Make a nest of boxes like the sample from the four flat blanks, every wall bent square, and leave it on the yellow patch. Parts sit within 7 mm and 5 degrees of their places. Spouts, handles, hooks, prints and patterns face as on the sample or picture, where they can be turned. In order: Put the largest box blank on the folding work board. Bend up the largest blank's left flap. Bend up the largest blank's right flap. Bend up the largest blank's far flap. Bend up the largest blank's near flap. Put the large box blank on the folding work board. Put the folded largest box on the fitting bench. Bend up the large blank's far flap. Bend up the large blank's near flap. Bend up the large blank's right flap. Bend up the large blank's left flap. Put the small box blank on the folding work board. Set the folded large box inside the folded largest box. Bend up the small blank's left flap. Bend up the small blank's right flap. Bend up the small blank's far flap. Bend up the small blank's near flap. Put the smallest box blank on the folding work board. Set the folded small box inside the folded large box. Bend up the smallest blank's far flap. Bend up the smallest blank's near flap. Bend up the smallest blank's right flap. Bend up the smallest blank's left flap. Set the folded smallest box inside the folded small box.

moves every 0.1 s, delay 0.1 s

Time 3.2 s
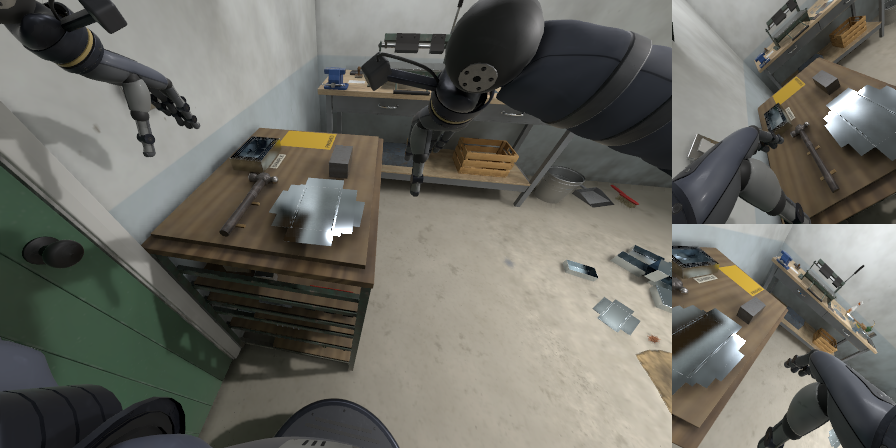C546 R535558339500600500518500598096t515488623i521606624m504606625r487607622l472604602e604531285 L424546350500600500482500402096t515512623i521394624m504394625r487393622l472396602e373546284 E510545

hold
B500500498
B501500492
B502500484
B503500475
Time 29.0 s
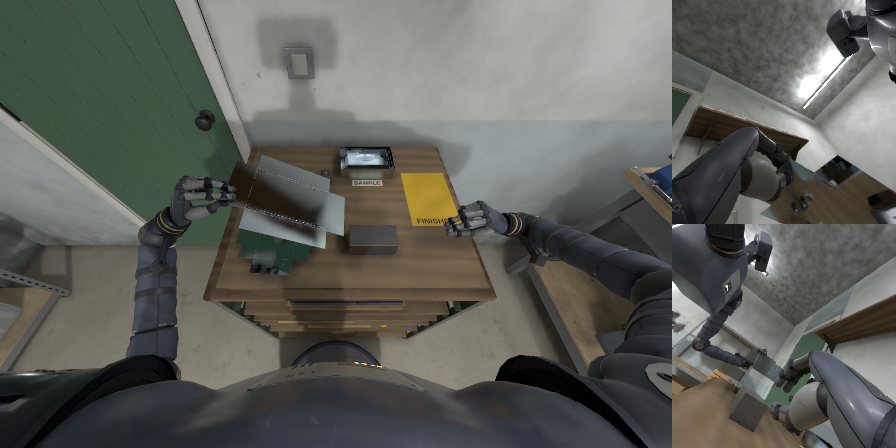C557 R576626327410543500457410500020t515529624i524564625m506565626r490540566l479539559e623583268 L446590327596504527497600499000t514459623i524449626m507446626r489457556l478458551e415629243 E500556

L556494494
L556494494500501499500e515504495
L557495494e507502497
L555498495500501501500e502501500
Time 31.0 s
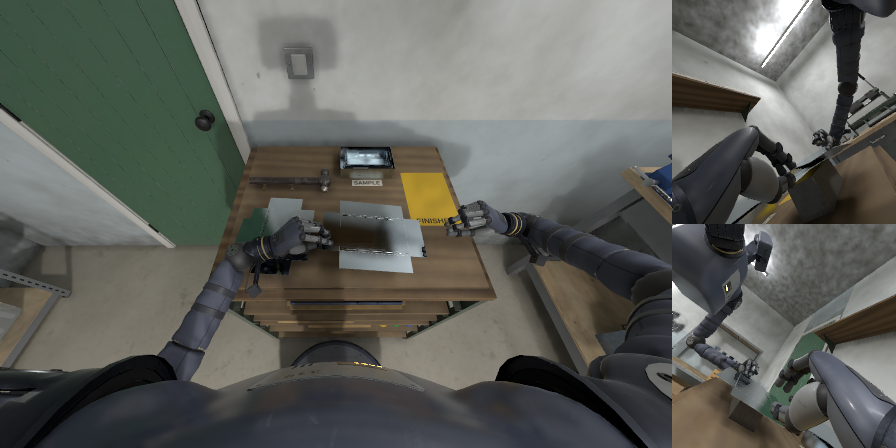C557 R576626327410543500457410500020t515529624i524564625m506565626r490540566l479539559e623583268 L493628320588543522458590489002t516465624i525448626m506448623r489457556l478458551e416629236 E500556

L500510500499500506500t500510500i499484500m500488501r500502504l501501504
L500510500499500506500t500512500i500487500r500501503l500501503
L500508500499500505500t499511501i499491500m500492501r500502506l501502506
L500505500499500503500t499504501r500501504l500501503
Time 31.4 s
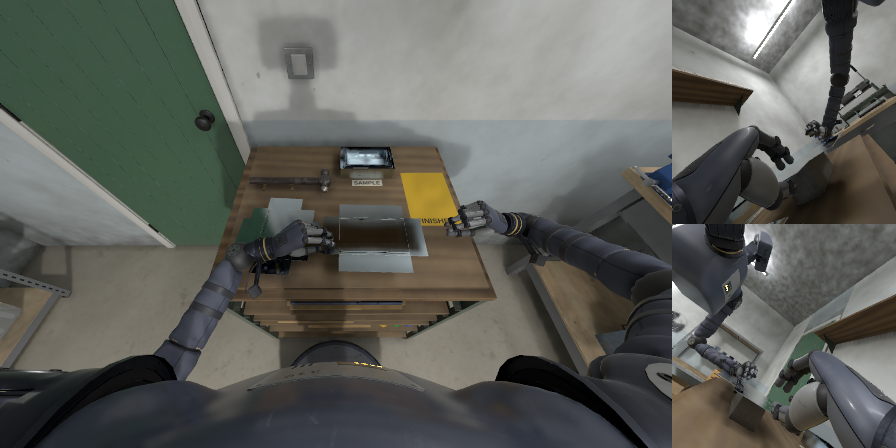C557 R576626327410543500457410500020t515529624i524564625m506565626r490540566l479539559e623583268 L493633320583551521450586488022t515473624i524435625m507436625r490458559l478459554e413628237 E500556

R500500500 Lt500498500i499500500r500500504l500500503
Lt500496500r500500502l500500502
Lt500496500r500500502
L500499502500501500500t500498500r500500502
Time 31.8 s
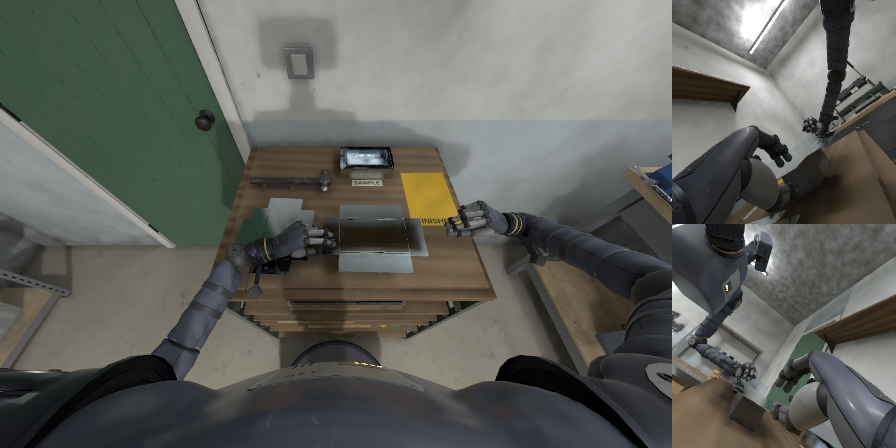C557 R576626327410543500457410500020t515529624i524564625m506565626r490540566l479539559e623583268 L493634320582553520448585487027t515475624i523433625m507434625r490459563l478460558e413628237 E500556

L498499511500509500500r500500502l501500501
L497500520500516500500
L500500524500518500500r500501501
L506501520500515500500t500496500i500504500m500504500
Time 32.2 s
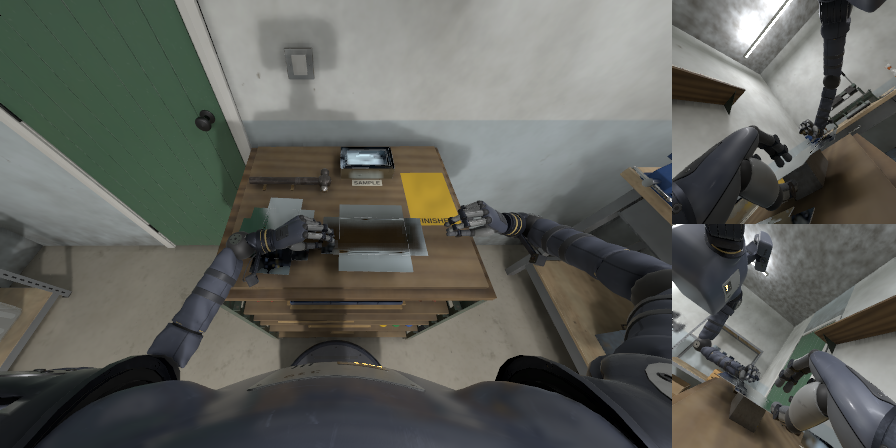C557 R576626327410543500457410500020t515529624i524564625m506565626r490540566l479539559e623583269 L492634325584553510447585494025t515473624i523433625m507433625r490459566l479461559e413627248 E500556

L514502510500509500500i500505500
L519501502t500496500i500505500m500504500
L514498499500500498500t500496500i500505500m500505500
R498501499 L504495499500500497500t500496500i500505500
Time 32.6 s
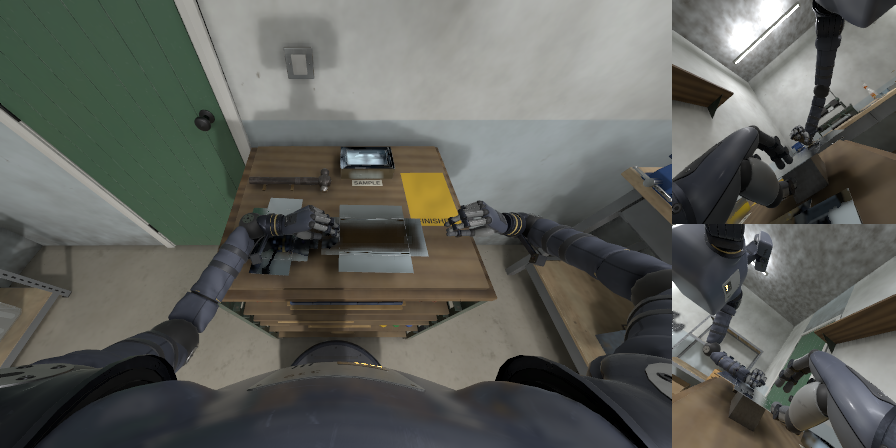C557 R576626327410543500457410500020t515529624i524564625m506565626r490540566l479539559e623583268 L498635329585553498447585502017t515469624i523438626m507437625r490460566l479461559e418626261 E500556

R487507500500501500500 L499493500500500496500t500501500i500506500m500505500
R476514500 L499492500500500496500i500506500m500505500
R470518500500502500500 Li500506500m500505500
R469517500 Li500506500m500505500
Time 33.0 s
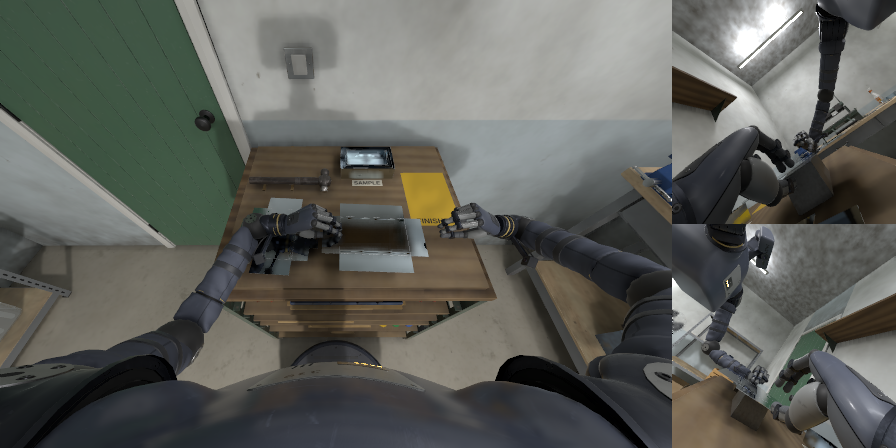C557 R571629327410543501457410500020t515529624i524564625m506565626r490540566l479539559e622585268 L499632329588548498452588502010t515469624i523444626m507443625r490460566l479461559e420626260 E500556

R471511500 Lt500499500i500503499m500503500
R474505500 Lt501483495i498508496m499505497r500500499l500500499
R476501500 Lt503468487i496513493m499511492r500500497l500500497
R479500500 L500501500500500502500t505460480i495519490m498517489l501500497
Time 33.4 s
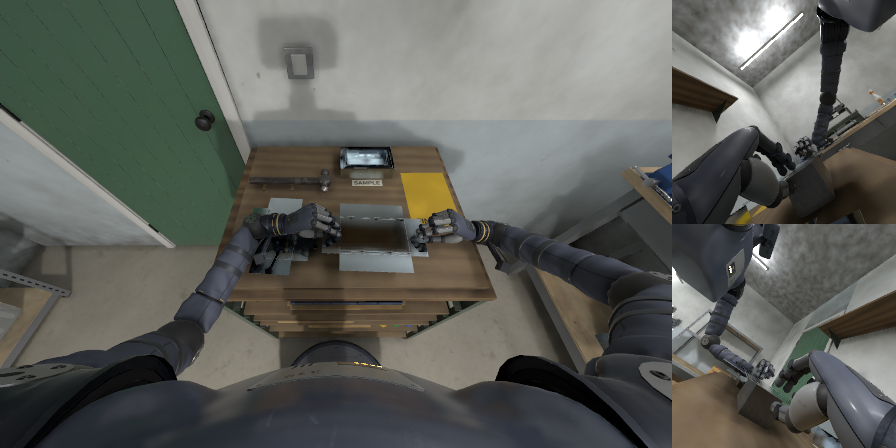C557 R558634327410543502457410501020t515529624i524564625m506565626r490540566l479539559e620588269 L499631329588548498452588502005t515468624i524448626m506447625r490460566l479461559e420627260 E500556

R488500500 L500506500500499508500t504468483i495521489m497519488r500500497
Re499499503 L500510500500499516500t504469484r500500497l501499498
L502509500500500523500m497520488l501500498e476488511
R500500501 L503504501500500529500r500500497l500500498
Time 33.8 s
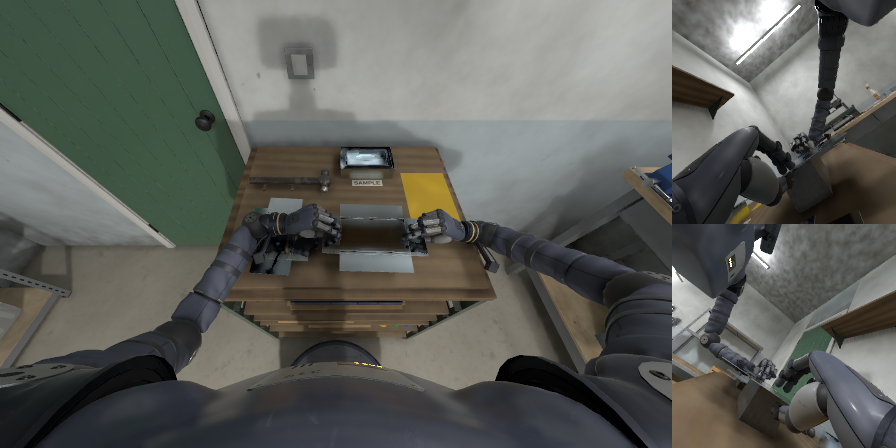C557 R552635327410543502457410501020t515529624i524564625m506565626r490540566l479539559e619589270 L499633329584555498445584501000t515462622i524448625m507446624r490460562l479460556e418626261 E500556

L503501500501500535500l500500498
R500501501500500501500 L504501500501500538500r500499497l500500498
R501501501 L505502500501500539500
L505503500501500540500i495520490m498519489r500499498l500499498
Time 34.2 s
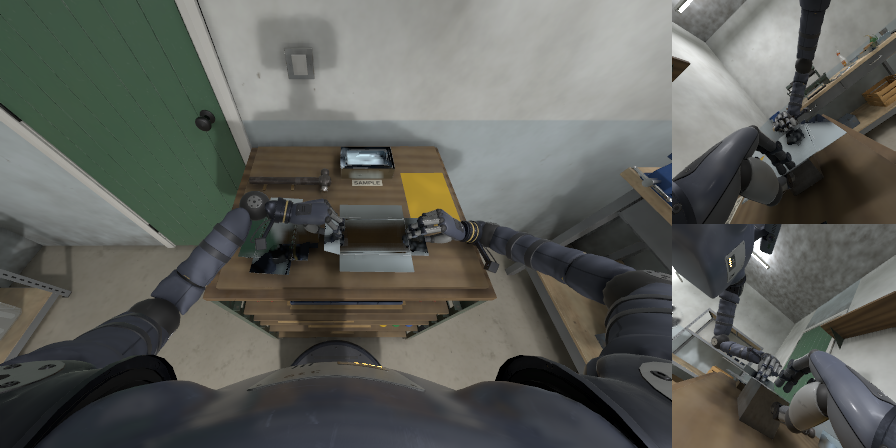C557 R552634327409542502458409501020t515529624i524564625m506565626r490540566l479539559e619589271 L500632329554584498416554503000t515462622i524448625m506447624r490460559l479460553e408617272 E500556

L505504500501500541500
R500500501 L505504501501499540500
L505505502502499539500m499517489r500499499l500499499
L504506502502499537500
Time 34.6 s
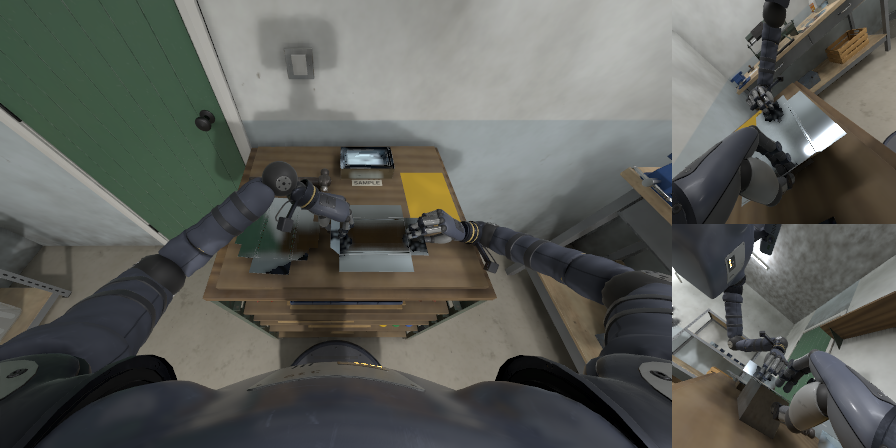C557 R552634327409542502458409501020t515529624i524564625m506565626r490540566l479539559e619589271 L501631329511599499401511504000t515463623i523449625m506448624r490459557l478459551e413606290 E500556

L502506502502499532500t505466482i496517491m499515490r500499499
L501505501502500526500
L499504501501500517500t506465482i497515492m500513492r499499499
L497504500i496513493
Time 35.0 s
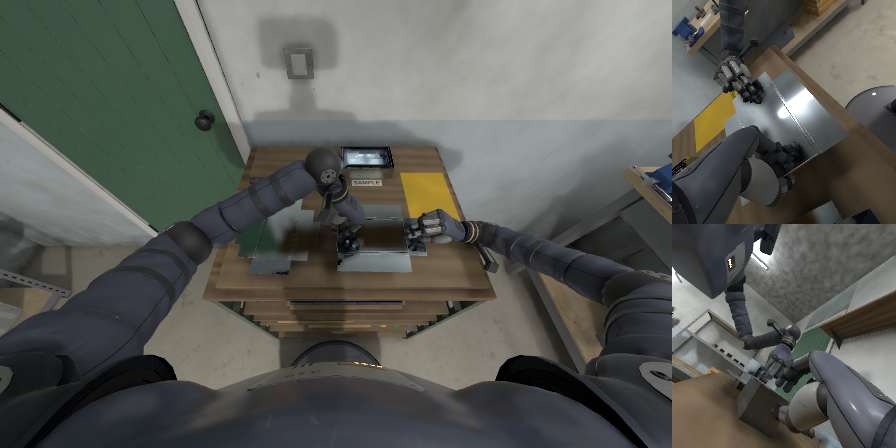C557 R552634327409542502458409501020t515529624i524564625m506565626r490540566l479539559e619589270 L502631329465594501406465503000t515465623i523452623m505450622r490458556l478458551e426597302 E500556

hold
hold
R496500500t500503500i500496500m500495499 L498501500500500499500t503472488i497510496m500510495
R493500500t500504500i500495500m500494499 L499499500500500495500t500490497i498503499m500503499
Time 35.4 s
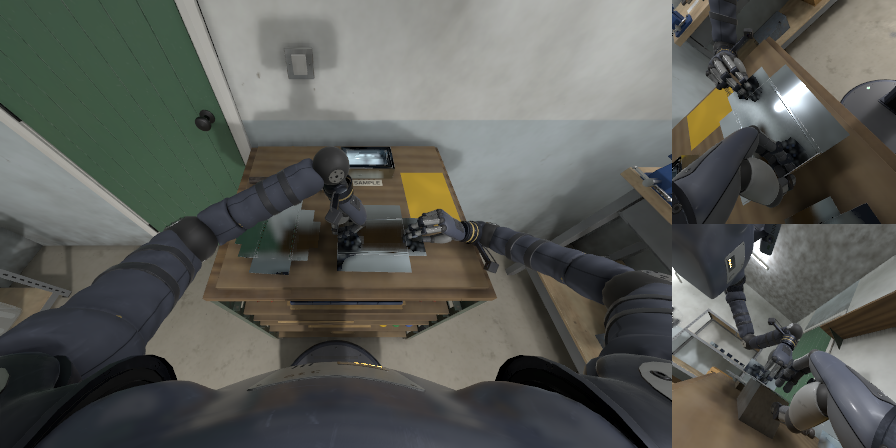C557 R552634327409542502458409501020t515529624i524564625m506565626r490540566l479539559e619589270 L502631329462592501408462502000t516465623i524452623m505450622r489457556l478458550e428597303 E500556

R494500500t500504500i500495500 L499498500500500497500t499501500i499499500m500499500
R498499500t500504500i500495500m500496500 Lt500502500i500498500m501497500
R500499500t500503500i500495500m500496500 L501498500t500503500i500497500m500496500
Rt500503500i500495500m500496500 L501496500500500500500t500504500i500496500m500495501
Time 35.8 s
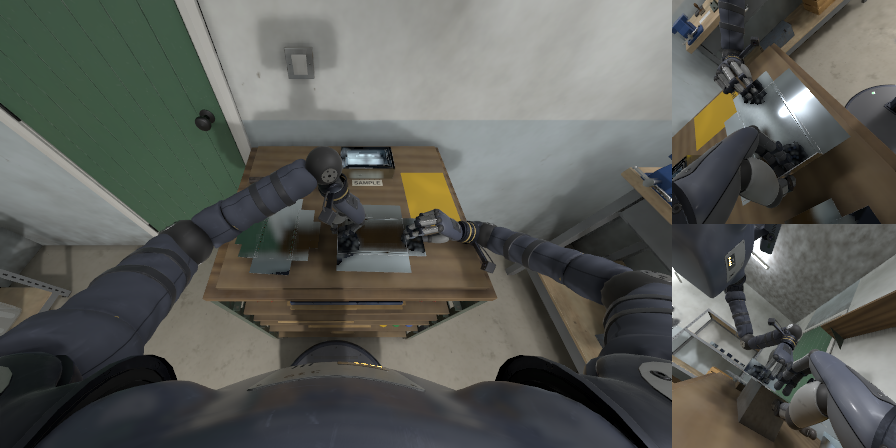C557 R550634327409542502458409501010t515534624i524558625m506558625r490540566l479539559e619589270 L502631329467594500406467502002t515467623i523450624m504449623r489457556l478458550e426598302 E500556

R500499500t500498500i500495500m500496500 L499485500500500494500t500508500i500487501m501489501r500500503l501501504
Rt499500500i500499500m500501500 L497474500500500487500t500507501i501487502m502489502r500501503l500501503
Rt501516495i498493497m500494497r500501499l500500499 L494468500499500481500t500502501i500489502m502491502r500502507l501502506
Rt503532486i496487493m499487492r500500497l500500498 L491468499499500477500t500498501i500495501r500501503l500501503
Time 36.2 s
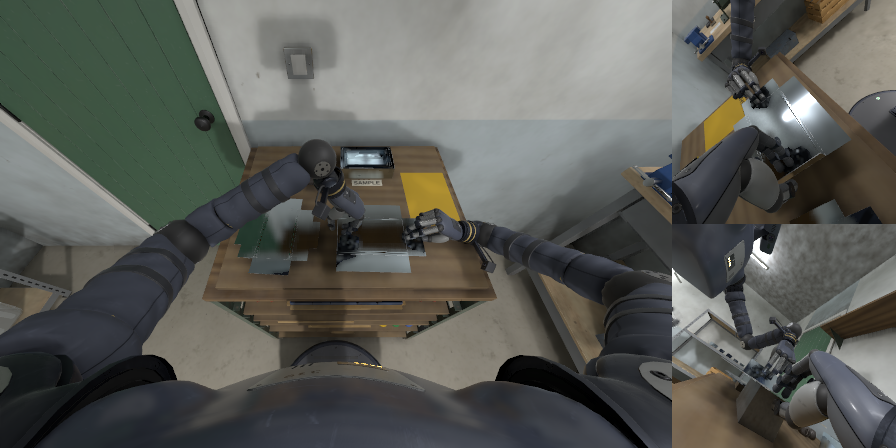C557 R550634327409542502458409501007t515533624i524554626m506555625r490540566l479539559e619589270 L502625329476597501403476502020t515474624i524439625m505439624r490458558l478459553e423597301 E500556

Rt506538479i495480490m498482489l501500497 L487477499500500474500
R500501500500501497500t505534482i495480490m498481489r500500497 L482487499500500472500t500499500i500499500m500498500r500500502l500500502
R499501500500501488500t504532482i496480490r500500497l501501497 L475497500499500471500i500499500
R498501500499500478500r500500497 L470505500499500470500e472526449
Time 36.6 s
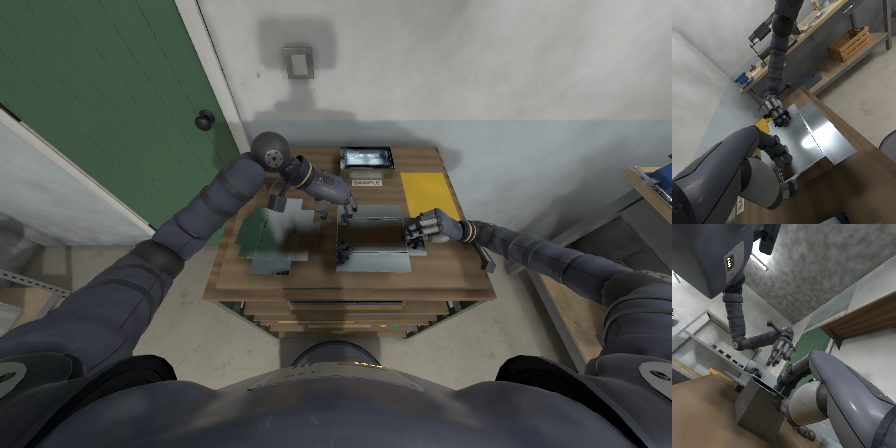C557 R550633327409542503458409501000t516540623i524554625m507555625r490540563l479539556e619589270 L498614329513599500401513502023t515473625i524434626m506434625r490459562l478460556e410603291 E500556

R498502499499500472500r500500497l500500498 L467510499499500470500r500500502l501500502e479526446
R498502500499500469500r500501497l500500498 L466513499500499470500e487524449
R497501500499500466500 L471518500500499471500r500500502
R496500500499500463500 L478525500499499471500r500501501
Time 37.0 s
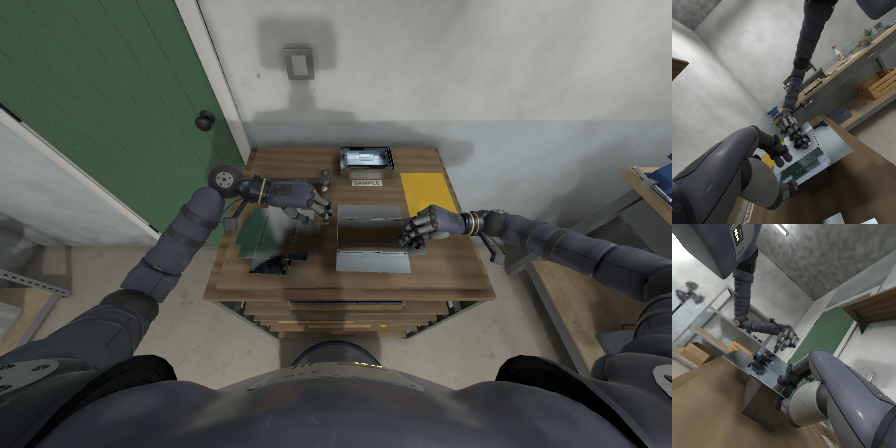C557 R550634328427568502432427501000t515540623i523554625m506555624r490540559l479540554e626578268 L487617329555584499416555502024t515473624i524433626m506433625r490459565l478461559e400613270 E500556

R496501500499500462500r500501498l500501498 L490533500499499474500
R495502500499501461500 L500537501500499478500
R495503500499501461500 L503524501500500487500
R495504500500500462500t505535481i496482491m499484491r500501499l500501499e486466532 L502509501
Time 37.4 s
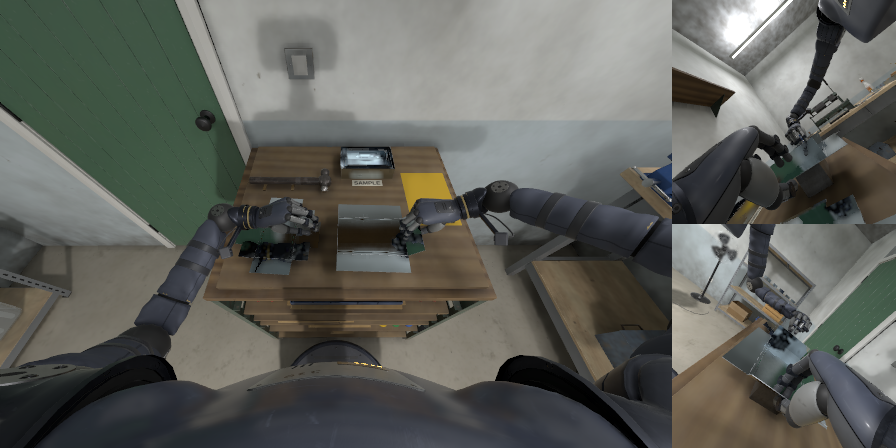C557 R549632328468595500405468502000t515538623i523553625m506553623r490541557l478541551e628564271 L482628329582557500443582500024t515473624i524433626m506433625r490460566l479461559e409623258 E500556

R496504501500500463500e480466537
R497505501500501465500i496485493r499501499e473470539
R498505500500501469500e472475536
R499505499500500475500t503536480i495488495r500501500
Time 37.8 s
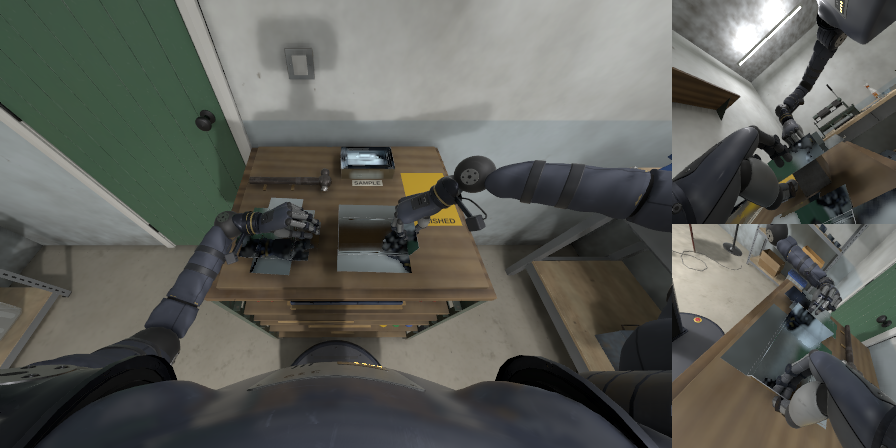C557 R548632328515599499401515503000t517537623i525550623m506552623r490542556l478542551e621552284 L483630328585553500447585500024t515473624i524433626m506433625r490460566l479461559e411624257 E500556

R501504498499499484500i494490496m499488493r500501500
hold
L501500500
hold
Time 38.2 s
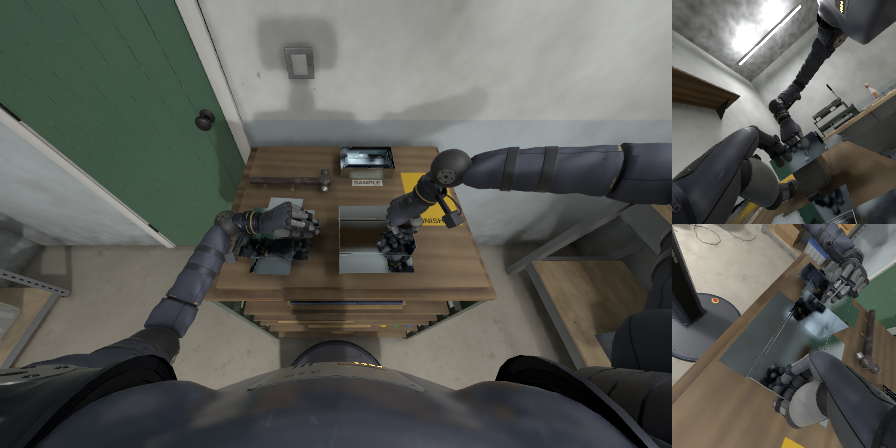C557 R547631327534594499406534503000t515536623i524549623m504551623r490543556l478542551e615547292 L483630328584554500446584500024t515473624i524433626m506433625r490460566l479461559e410624257 E500556

hold
hold
hold
Rt504538479m502487492 L500501501
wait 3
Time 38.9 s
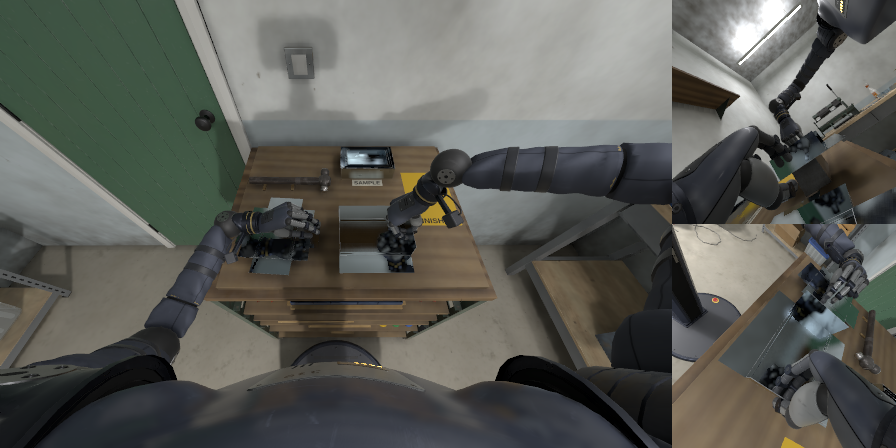C557 R547631328534594499406534503000t516536623i524549623m504551623r490543556l478542551e615547292 L483630329584554500446584500024t515473624i524433626m506433625r490460566l479461559e410624257 E500556

R505500499500500511500
R507494499500500523500
R506483500500500518500 L502499500
R503472500500500507500t503536480i495488494
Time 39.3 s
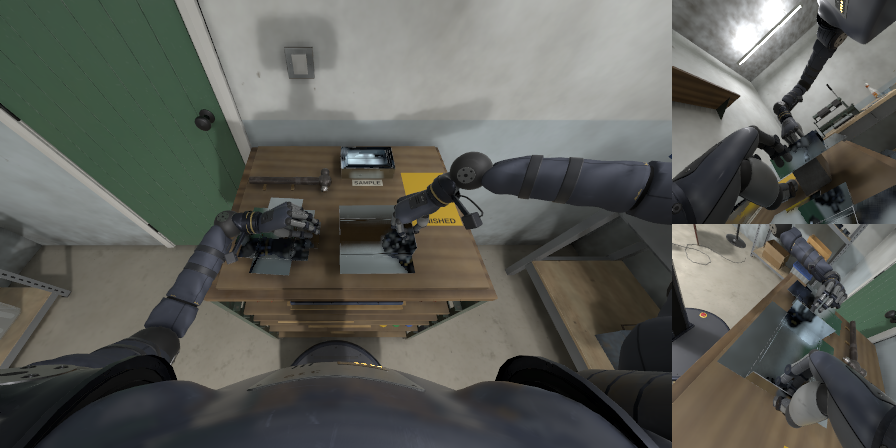C557 R548630327513599499401513503000t516539623i525550624m504551623r490543556l478542551e621550284 L483630329584554500446584500024t515473624i524433626m506433625r490460566l479461559e410624257 E500556

R499464500500500502500i494486493
R498459501500500502500
R500458503500497502500
R501461505500493502500i492485492m501485490e498485501
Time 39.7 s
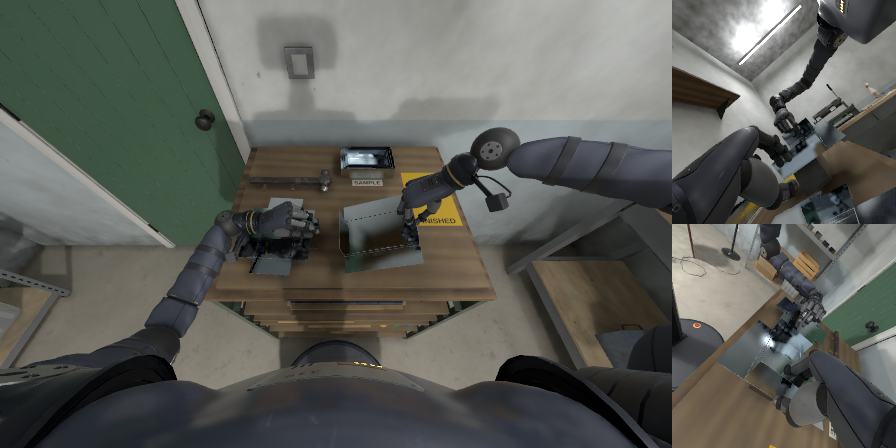C557 R548614327508600499400508502000t516539623i527550624m504552624r490543556l478542551e625547279 L483630329584554500446584500024t515473624i524433626m506433625r490460566l479461559e411624257 E500556

R498470511500485501500e490490514
R493479518499478501500e481495526
R488490522499473500500t502533481i494482491
R485496522500471500500
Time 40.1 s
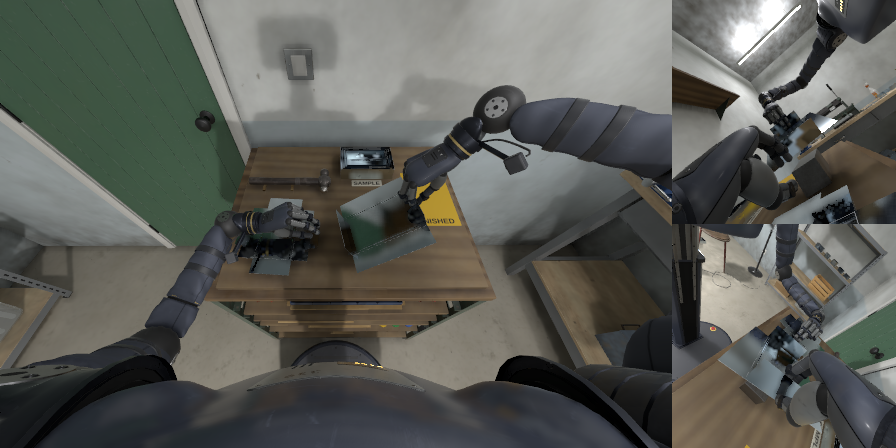C557 R546603333507600501403507477000t514542622i524553625m506554625r490543556l478542550e621544284 L483630329584554500446584500024t515473624i524433626m506433625r490460566l479461559e410624257 E500556

R485499521500471500500t505530483
R486499520500471501500
R484499517500471501500
R481500515500471500500
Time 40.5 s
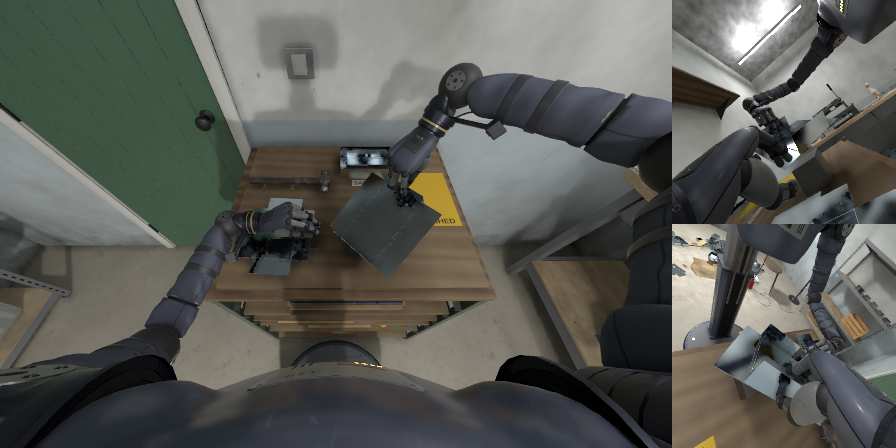C557 R540602343506600504422507438000t513542622i523552625m506555625r490543556l478542550e606544299 L483630329584554500446584500024t515473624i524433626m506433625r490460566l479461559e410624257 E500556

R478500513500471499500t506530483m499481488
R477500511500471500500
R477499510500471500500
R477501510500471500500
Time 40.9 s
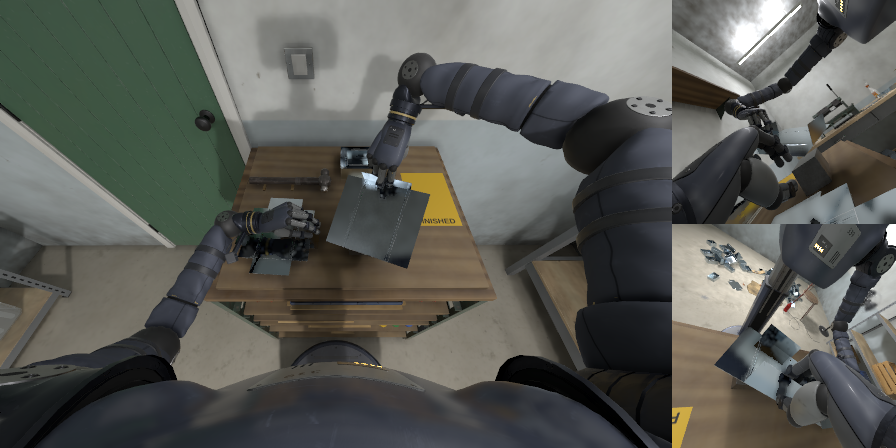C557 R531602348504600506456507410000t513542622i523552625m505554625r490543556l478542550e589545310 L483630329584554500446584500024t515473624i524433626m506433625r490460566l479461559e410624257 E500556

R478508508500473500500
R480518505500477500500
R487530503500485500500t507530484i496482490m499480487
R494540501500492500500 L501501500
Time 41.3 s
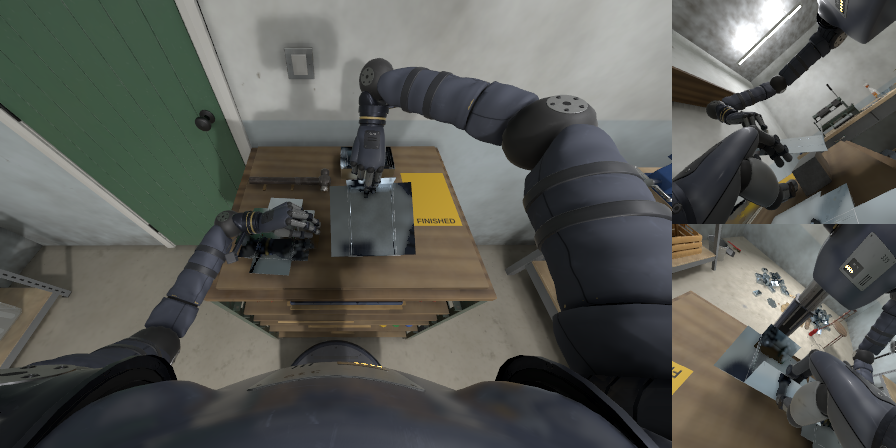C557 R521608351501600507492507401000t513542622i523552625m505554625r490543556l478542550e571548316 L483630329584554500446584500024t515473624i524433626m506433625r490460566l479461559e411624257 E500556

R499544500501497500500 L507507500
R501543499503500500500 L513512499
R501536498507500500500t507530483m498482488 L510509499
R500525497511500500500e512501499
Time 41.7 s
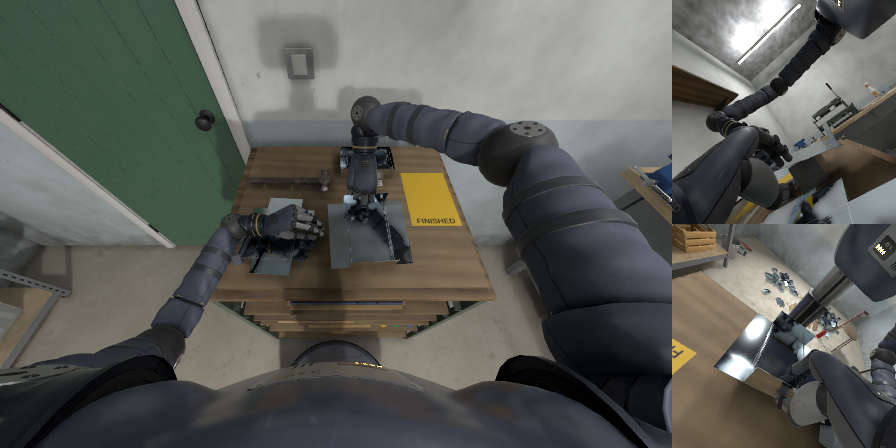C557 R521626352501600510496510401000t513541622i523551624m507553623r490543556l478542550e567557316 L486634328584554500446584500024t515473624i524433626m506433625r490460566l479461559e412625257 E500556

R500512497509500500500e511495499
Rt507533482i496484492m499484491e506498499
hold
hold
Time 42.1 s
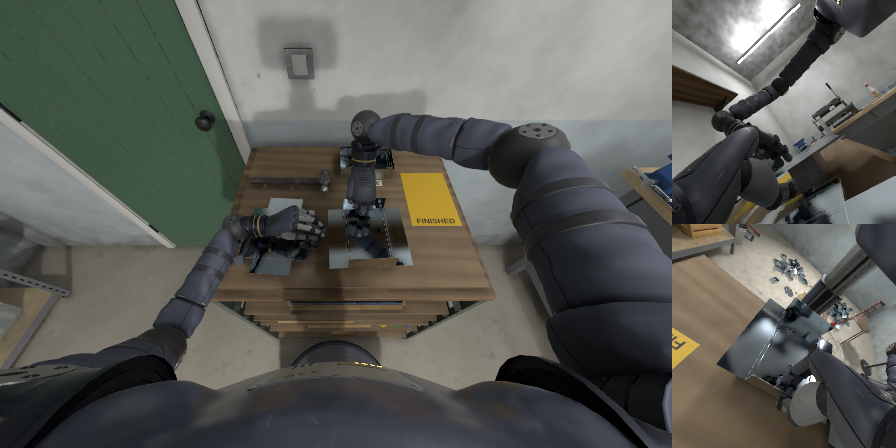C557 R521631351501598519496519402000t514539623i524551624m506552623r490543556l478542550e571557316 L486634329584554500446584500024t515473624i524433626m506433625r490460566l479461559e413625257 E500556

Rt505526488i496488494m499488493 L513500498500498500500
Rt502510497i498496498m500496498 L526500495500496500500
Rt499499500i499501500m500501500 L530501496500496499500
Rt499498500i500502500m499502500 L527502499t500496500i500505500m500504500
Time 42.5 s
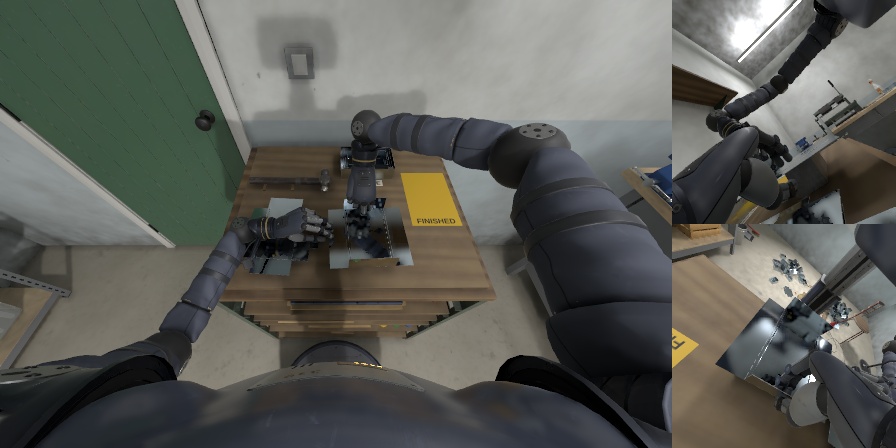C557 R521631351501598519496519402000t514538623i525551624m507552623r490543556l478542550e571557315 L493634327584554503446584498024t515473624i524433626m506433625r490460566l479461559e416626255 E500556

Rt500498499i500503500m500504500 L525502501t500495500i500506500m500505500
R500498501499501500500t500497499i500504500m500504500 L521502502t500495500i500506500m500505500
R500487501497504503500t501491501i500512501m500510502r500498503l500499503 L512499501500500498500t500495500i500506500m500505500
R500475500494508506500t501492501i500511501m500509502r500499503 L504494499500500496500t500496500i500506500m500505500
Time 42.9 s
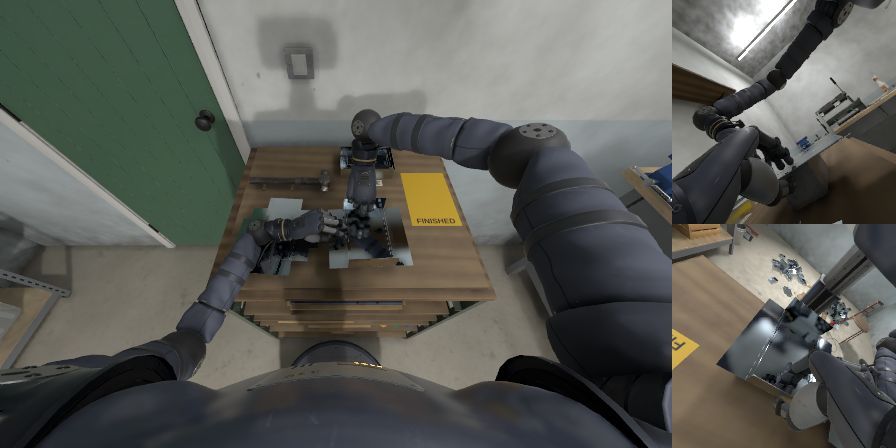C557 R521630351501598518495518402006t514535623i525555624m506557623r490543556l478542551e571557315 L503635328585553503447585498014t515468624i524440626m506438625r490460566l479461559e422628256 E500556

R502468500491512509500i499508501r500498506l501498506 L500492499500500496500t500501500m500505500
R505467500489514512500t501498501m500503501r500499504l501499503 L499493499501500497500i500500499m500505500
R509475498487516514500i499502500 L500495500500500498500m500505500
R514485495486518514500t500501500i499500500r500499504l500500504 L500498500500500499500m500505500
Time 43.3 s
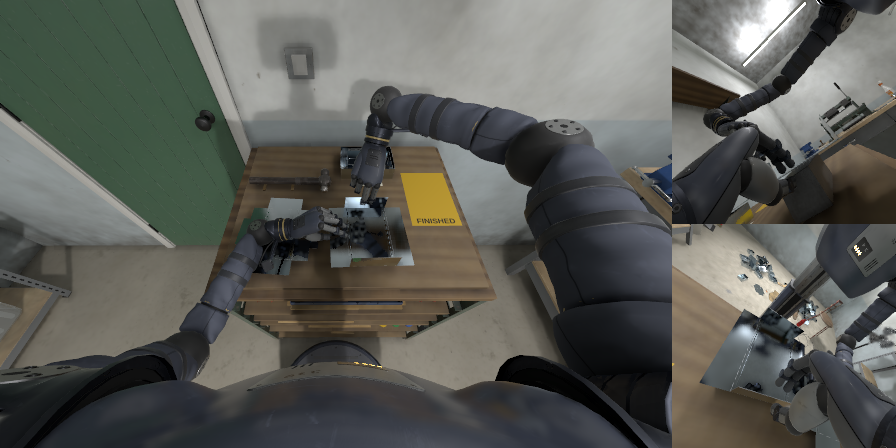C557 R522617351488599505475502403023t515527624i524565625m506565625r490541562l478540556e576555314 L503632328588548504452588498010t515469625i524443625m506444625r490460566l479461559e423629256 E500556

R520495491485519515500t500506499i500497500m500498499r500499503l500500503 Lt501491498i499504499m500503498
R526502488485519515500t500502500i500498500m500499500r500500503l500500503 Lt502475491i498512496m499509494r500499498l500500498
R530506485485519515500t501505499m500497499r500500501l501500500 Lt504463483i496518493m499515490r500500497
R532508483486519516500t500498500m500500501l501500501 L500501500500500502500t505466482i496517492m499520488l501500497
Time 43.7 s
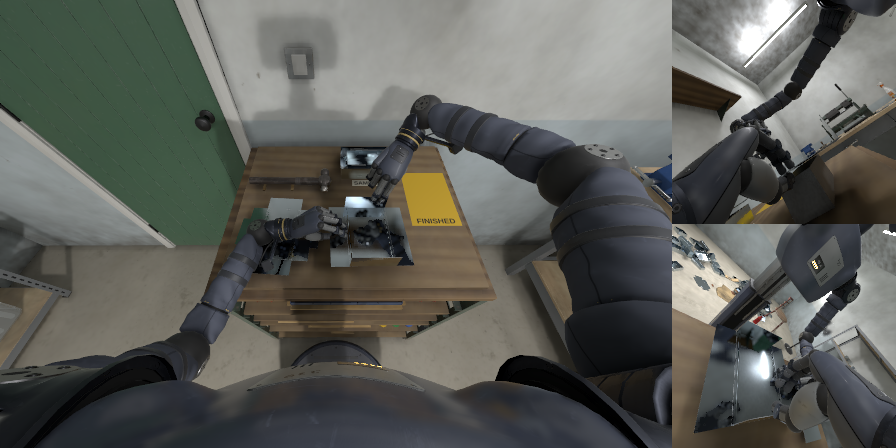C557 R530615346466593490452474416018t515531624i524564625m506564625r490540566l478539559e590561309 L503631328588547504453588498001t515462623i523447624m506446625r490460565l478460558e424629255 E500556

R533510483486519516500 L501506500499500508500t505468483m499521487r500500497
R533510483485519515500 L501511501499500516500r500500497l501499498e482493507
R532510483485519515500t500499501 L502512500499500525500l501500498e473489513
R533510483485519516500 L503509499498500532500r500500497l500500498
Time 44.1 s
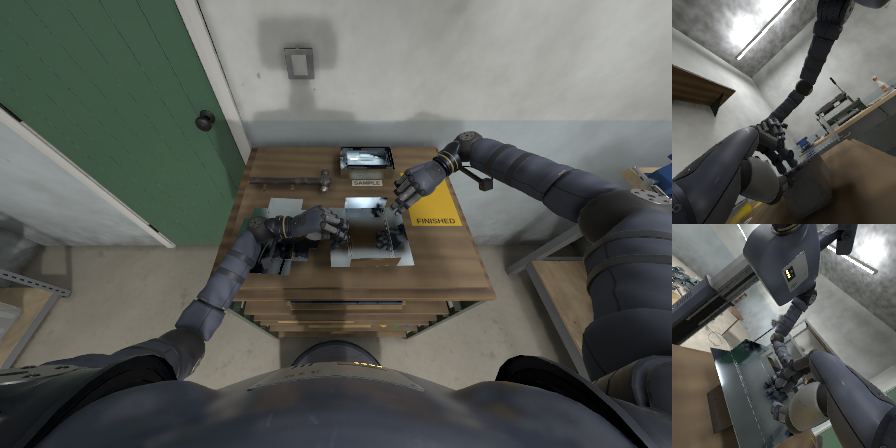C557 R543618338442580485440445441020t515529624i524564625m506564626r490540566l479539560e608570295 L503633328582557503443582498001t517462623i529447624m506445625r490460561l479460556e421628257 E500556

R533510482485519516500 L505504499498501537500
R532511483485519515500 L506503499499501541500i491518491r500499497l500500498
R527517485485519515500 L506504499499500543500
R520523488486518515500 L506504499498500544500m498519490r500499498l500499498
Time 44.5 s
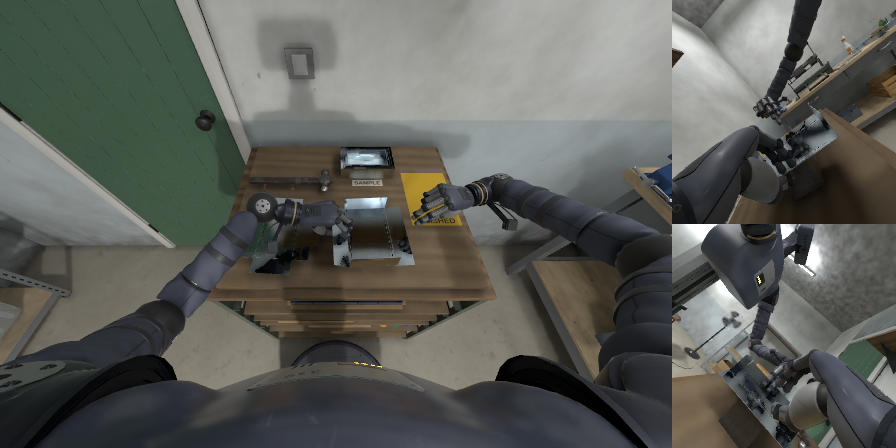C557 R555621332423563489442424469020t515529625i524564625m506564626r490540566l479539560e620577280 L504632328554584502416554497001t517462623i527446624m506445624r490460559l479460554e411620269 E500556

R509530492487516514500 L507505500497500544500
R498533497490514511500e493522493 L507506501497500544500t503469484m498522488r500499499
R486523500494508507500 L506507501498499542500
R478509501 L505508501498499540500i498517492m498520490r500499499l500499499
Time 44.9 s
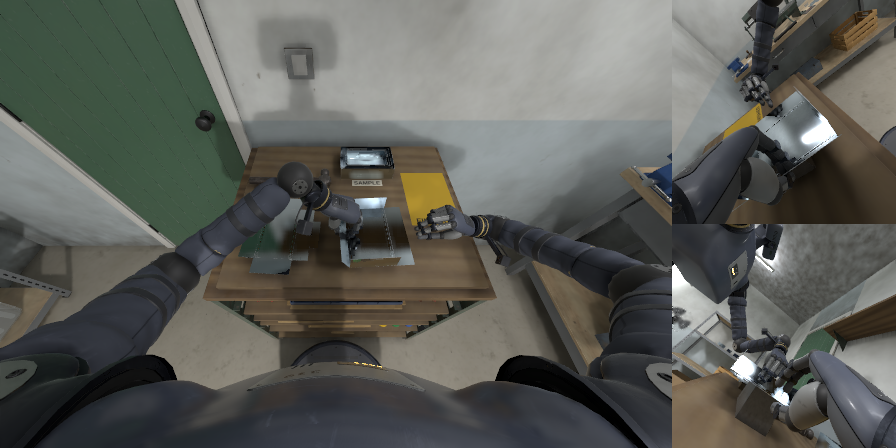C557 R558632328411545499455411497020t515529625i524564625m506564626r490540566l479539560e620586272 L506631328502600500400502497001t516462623i521447624m507445624r490459557l478459552e418609290 E500556

R475502501 L503508501498499535500t504467483i499516492m498520489r500499499e541471535
R477501501500500500500 L501508501499500529500e533473527
R486500501 L498507501499500520500i497514493m499517491r499499500e521482516
hold
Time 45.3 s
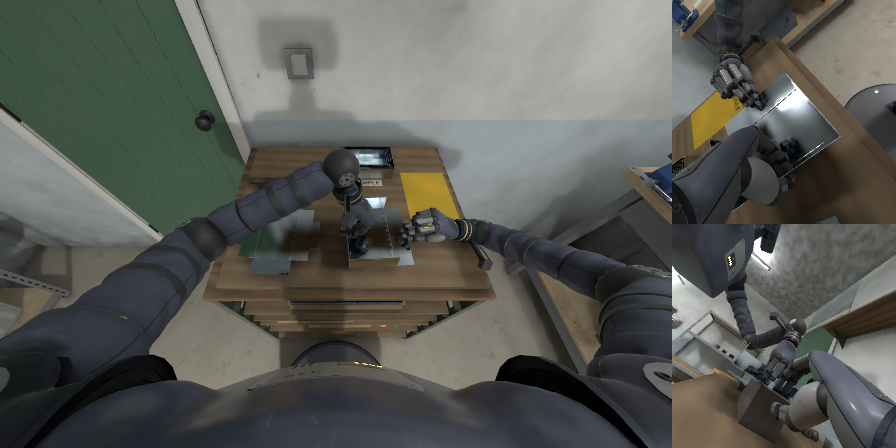C557 R548634328409542500458409500020t515529625i524564625m506564626r490540566l479539560e618589273 L508631328460591500409460497000t515463623i520449623m506447623r490458556l478458551e432597303 E500556

hold
hold
R499500500 Lt502465482i495513494m499516491
hold
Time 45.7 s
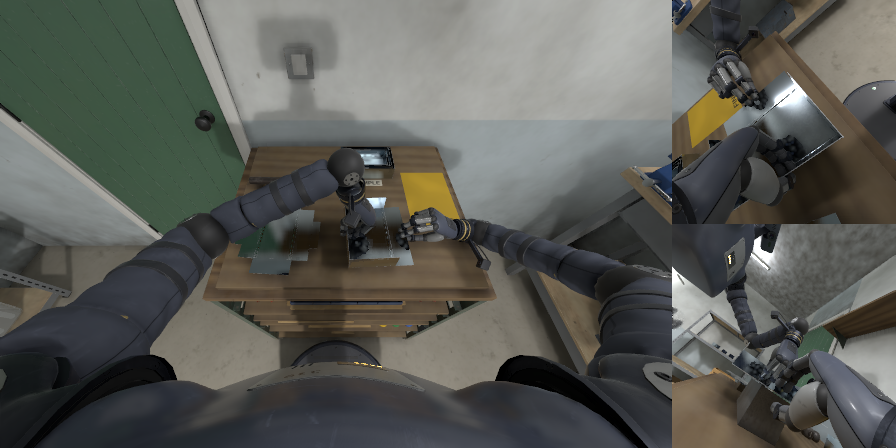C557 R547634328409542500458409500020t515529625i524564625m506564626r490540566l479539560e618589273 L507631328458591499409458496000t517464623i525450623m506448623r489457556l478458551e434596305 E500556

L495503500499500499500m499515492
L495497501500500484500
L499494503501500481500t502467483i499515492m499517490
L507495503501501490500
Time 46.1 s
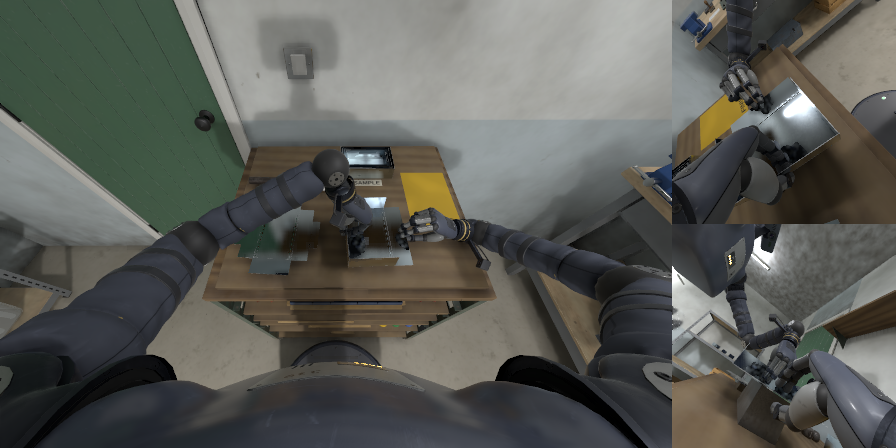C557 R547634328409542500458409500020t515529625i524564625m506564626r490540566l479539560e617589272 L507630328474596500404474496000t515461623i520449623m506448624r489457556l478458551e428598301 E500556

Rt500506499i500496500m500494499 L516499502500503500500
R500501500 L520501502500503506500
R499501500t500505500i500496500m500494500 L516502503500502506500t501483493i498507497m500508496
R497499500t500503500i500496500m500495500 Lt500499500i499500500m501500500
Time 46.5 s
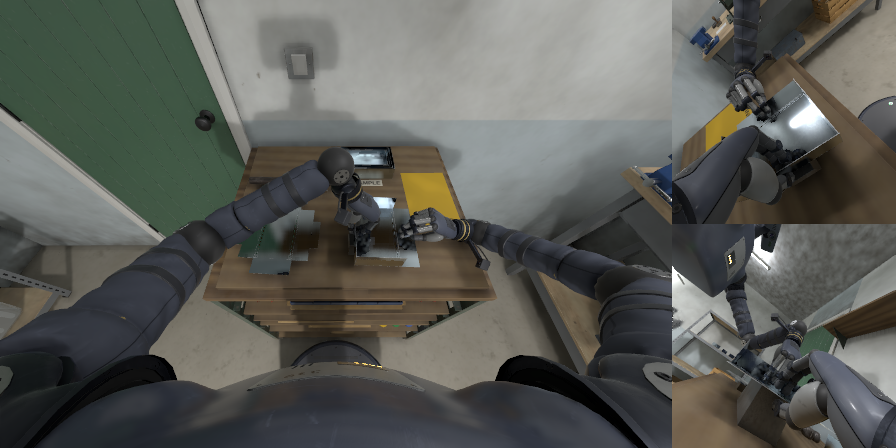C557 R547634328409542500458409500011t515534624i524560625m506559625r490540566l479539560e617589273 L513630329474597501403474499000t515462623i524450623m506449623r489457556l478458551e431599302 E500556

Rt500498500i500496500m500495500 L499500500t500501500i500498500m500499500
Ri500495500m500495500 Lt500502500i500497500m500497500
Ri500495500m500500499 Lt500502499i500496500m500496500
Ri500495500 Lt500507500i500491501m500490500r500501502l500501501
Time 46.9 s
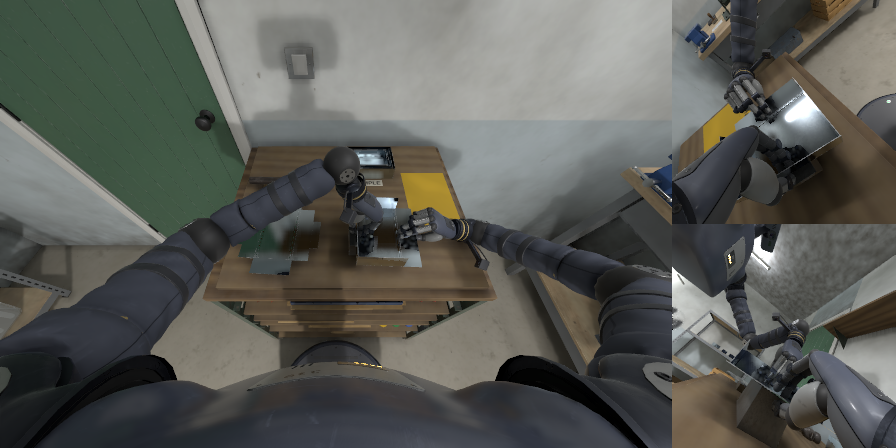C557 R546634328409542500458409500008t515532624i524555625m506554626r490540566l479539560e618589273 L514630330473596501404473500003t515465623i524447623m507446624r489457556l478458551e434598303 E500556

Rt501507498i499497499m500496498 Lt500508501i500490502m499489501r500501504l501503503
Rt502522492i497490495m499488495r500500498l500500498 Lt500506501i500491501l500501504
Rt504534484i496483491m498482491r500500497 Li500494501m500496501r500501506l501501503
Rt505535482i496482490m498480489r500500497l501500497 Li501494501l500499504
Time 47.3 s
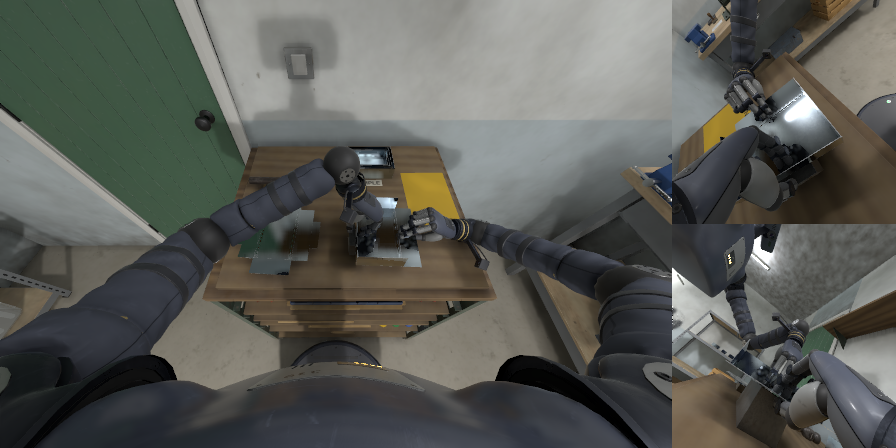C557 R546634328409542500458409500001t515537623i523553625m507553624r490540565l479539559e618589273 L514630330473596501404473500021t515472624i523438624m506435625r490458560l478460554e434598303 E500556

Ri495483491r500500497 Li501495501r500501505l501501504
R500502500i493485492m498480488r500500497l501500498 Li501494501r500500502l501501504
Rm498480488r500500497l500500498 Lr500500502
Rr500500497l500500498 Li501494501m500499500
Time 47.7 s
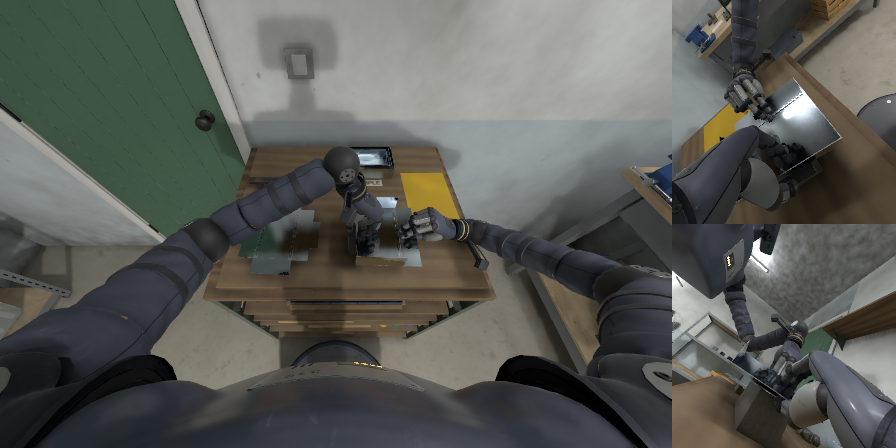C557 R546633328408540500460408500000t515538622i525551624m506553625r490540561l479540556e617590273 L514630330473596501404473500023t515473624i524436624m506434625r490459565l479461559e434598303 E500556

R500502500 L500494500500500497500i501494502
Rt504533482r500501497l500501498 L499481500500500491500
L496470500500500484500i500500501
L493466499500500479500i499503499
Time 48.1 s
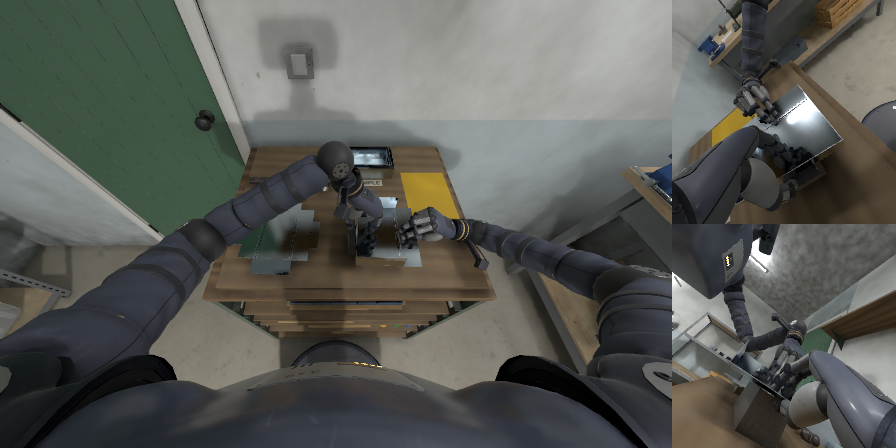C557 R546633328408540500460408500000t516538622i527551624m506553625r490540558l479540553e617590273 L514625330482598501402482500026t515473624i524430626m506433625r490459566l479461560e432598303 E500556

R500502499500500491500m498480487r500501499l500501498 L488471499500500476500
R499502500500500481500 L482481498500501474500i500502499
R498504500500500473500 L471491496500501475500t500497500i500504500m500504500
R498506499500500468500t503533483i491483491r499501499 L458498494499500478500i500504500
